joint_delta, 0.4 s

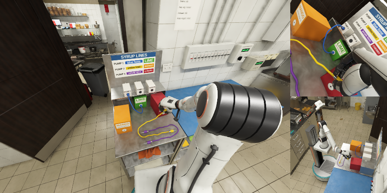R joints 28 7 130 67 45 -149, 568 -101 153, 30 -8 -95, 73 66 18, 13, tips 21 50 175, 33 83 178, 9 85 178, -14 60 80, -31 59 72. Torso joints 577. Base. Camera 25 144 794, 76 -10 -64, -14 -99 0

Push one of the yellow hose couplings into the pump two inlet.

R453476438376597483487t502524492i498488496m499486494r500500500l501499500 B500500500
